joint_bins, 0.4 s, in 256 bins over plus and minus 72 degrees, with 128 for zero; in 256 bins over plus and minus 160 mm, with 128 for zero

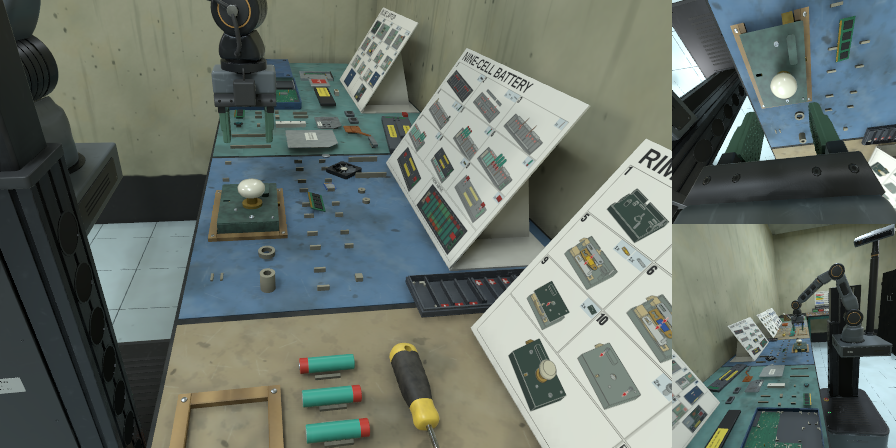R joints 102 13 117 0 50 -102, -20 -380 965, 0 0 -100, 1 -100 0, 57. Torso joints 479. Base. Camera -755 -408 1225, 85 -15 -51, -15 -99 4

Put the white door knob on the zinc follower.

128 127 127 128 130 128 155 128 128 128 128
